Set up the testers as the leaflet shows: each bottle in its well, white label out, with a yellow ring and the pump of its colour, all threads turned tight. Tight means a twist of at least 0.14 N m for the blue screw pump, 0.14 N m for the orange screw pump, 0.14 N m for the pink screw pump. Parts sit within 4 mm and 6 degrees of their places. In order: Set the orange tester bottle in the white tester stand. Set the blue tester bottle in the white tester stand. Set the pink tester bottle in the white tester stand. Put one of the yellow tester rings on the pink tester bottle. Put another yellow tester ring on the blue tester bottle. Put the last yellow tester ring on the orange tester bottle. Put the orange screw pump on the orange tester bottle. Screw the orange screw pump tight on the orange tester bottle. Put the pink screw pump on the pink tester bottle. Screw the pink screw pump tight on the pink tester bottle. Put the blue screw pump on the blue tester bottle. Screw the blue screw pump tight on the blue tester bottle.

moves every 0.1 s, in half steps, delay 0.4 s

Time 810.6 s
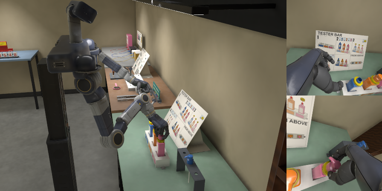C522 R523698569501600500587500451023t515527624i525565625m506565625r490543556l478542551e459671517 L503671660526567430406500466037t515489624i515417625m506457574r490459566l478461559e402596703

R499502498t504519495i498489497m500491497
Rt503518495i498490497
Rt503520494i499489497
hold
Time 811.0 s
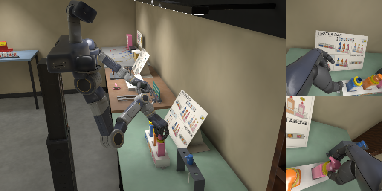C522 R523698568500600500587500451023t515527624i524565625m506565625r490543556l478542551e460671517 L503671660526567430406500466037t515489624i515417625m506457574r490459566l478461559e402596703

Rt503522493i498488496m500490496
Rt502512497i498493498m500494498
Rt500501500i499499500m500499500
R497490499500492500500t500499500i500502500m500501500
R497464499500480500500t500498500i500503500m500503500
R498450496500458500500t500497500i500504500m500504500
R497462495501426502500t500494500i500507500m500508500r500499502l500499501e462506467
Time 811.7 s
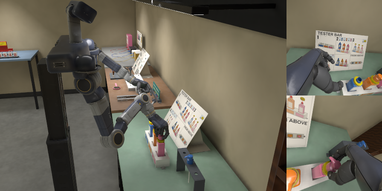C522 R523698568500600500587500451024t515526624i524565625m506565625r490543556l478542551e460671517 L503671660526567430406500466037t515489624i515417625m506457574r490459566l478461559e402596703

R497482495501404502500t500489500i500513500m500513500r500500504l500498504e441510464
R499492494502396499500t500491500r500499503l500499503e447506467
R498498496501394497500r500498506l501499505e475496461
R499500498502394499500r500499504
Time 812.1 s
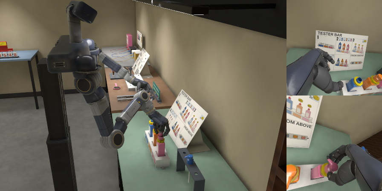C522 R523692569500600500594500467030t515523624i524568625m506568625r490543556l478542551e459671515 L503671660526567430406500466037t515489624i515417625m506457574r490459566l478461559e402596703

R501500497502394499500r500500504l500500503
R501500497502392499500r500500502l500500502
R498500496501392502500r500500502l500500502
R498498496501394502500
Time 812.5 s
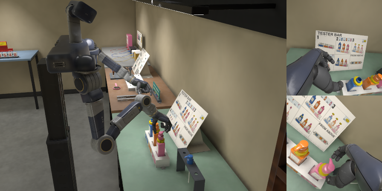C522 R523689568500600500591500541052t515513624i524581626m506580625r490541560l478540555e449671507 L503671660526567430406500466037t515489624i515417625m506457574r490459566l478461559e402596703

R498498496503394501500r500500501
R499498498503394501500l501499501
R500496500500402500500
R498498501500420500500
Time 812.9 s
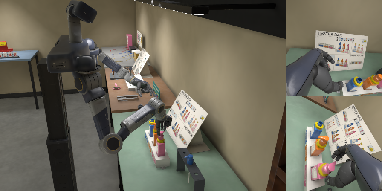C522 R523690568500600499533501595054t515512624i524581625m506581625r490541565l478540558e463662494 L503671660526567430406500466037t515489624i515417625m506457574r490459566l478461559e402596703

R497498499503446501500e547466524
R499498498500476500500
R498498496500494500500
hold
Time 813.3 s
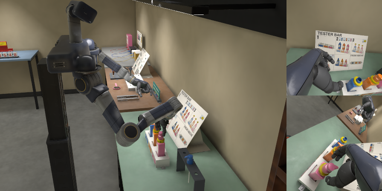C522 R523689568500600500456500590054t515512624i524581625m506581625r490541566l479539560e482650495 L503671660526567430406500466037t515489624i515417625m506457574r490459566l478461559e402596703

hold
R498518496499502498500t500508500i500492500m500492500
R498534496t500512500i500488500m500488500
R496540497t500512500i500488500m500488500
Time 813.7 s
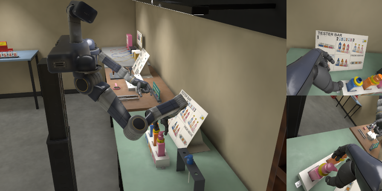C522 R523689568500600500435500576054t515512624i524581625m506581625r490541566l479539560e488645498 L503671660526567430406500466037t515489624i515417625m506457574r490459566l478461559e402596703

R497534499t500511500i500492500
R497520499t500503500i500494500m500495500
R499506498500504500500m500496500
R499500498500528500500t501512497i499493498m500494498r500500499l500501499
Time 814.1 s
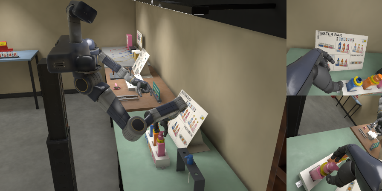C522 R523693568500600500436500577041t515518625i524574626m506574625r490541566l479539560e487647498 L503671660526567430406500466037t515489624i515417625m506457574r490459566l478461559e402596703

R498500496500554500500t503528490i498487496m499488495r500500497l500500497
R496502497500578500500t505538484i498483494m499483492e432540468
R496502497499594498500t504529489i498487496m500486494r500500497l501500497
R496500497499602498500t503523492i498489496m500489495r500500497l501501497
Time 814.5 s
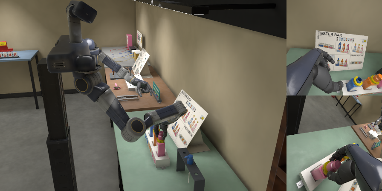C522 R523698568500600500437500578027t515525625i524566626m506566626r490541566l479539560e486648499 L503671660526567430406500466037t515489624i515417625m506457574r490459566l478461559e402596703

R496502497500602500500t503524492m500488495
R497502499500602500500r500500497l500500498
R498500501500602500500t504523492l500500498
R498500501500602500500t504522493i498489497r500501497l500500498
